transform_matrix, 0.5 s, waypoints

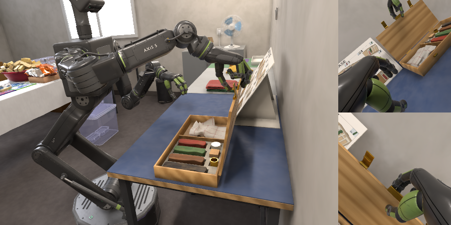R 659 -357 237, 25 1 -97, 97 3 25, 29, tips 15 26 124, 24 70 125, 6 69 125, -10 40 66, -21 39 60. L 442 -16 103, 40 -30 -86, -67 54 -50, 60, tips 15 -9 124, 24 -85 125, 6 -84 125, -10 -40 66, -21 -39 60. Base. Camera 563 -1076 446, -15 91 -37, 99 13 -9
right matrix: -0.028 0.968 0.250 0.659 1.000 0.026 0.008 -0.357 0.001 0.250 -0.968 0.237; gripper: 0.029; thumb: 0.015 0.026 0.124; index: 0.024 0.070 0.125; middle: 0.006 0.069 0.125; ring: -0.010 0.040 0.066; little: -0.021 0.039 0.060
left matrix: -0.619 -0.674 0.402 0.442 -0.785 0.540 -0.304 -0.016 -0.012 -0.504 -0.864 0.103; gripper: 0.060; thumb: 0.015 -0.009 0.124; index: 0.024 -0.085 0.125; middle: 0.006 -0.084 0.125; ring: -0.010 -0.040 0.066; little: -0.021 -0.039 0.060
base: 0.000 0.000 0.000

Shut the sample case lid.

right matrix: -0.051 0.925 0.376 0.560 0.999 0.044 0.028 -0.335 0.010 0.377 -0.926 0.222; thumb: 0.015 0.024 0.125; middle: 0.006 0.070 0.125; little: -0.021 0.039 0.059
left matrix: -0.619 -0.674 0.403 0.441 -0.785 0.540 -0.303 -0.016 -0.013 -0.504 -0.864 0.103; middle: 0.006 -0.085 0.125
